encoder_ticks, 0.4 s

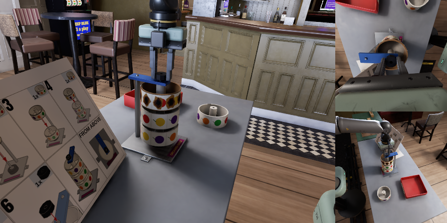R joints -8 25 -17 76 7 81 75, 590 -36 225, -1 0 -100, -99 -12 1, 31. Torso joints 452. Camera 350 503 410, 33 -83 -45, -92 -40 5
1960,2334,1856,2908,2130,2966,2896,31,452

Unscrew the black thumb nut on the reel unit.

2027,2322,1957,2916,2085,2954,2375,21,452
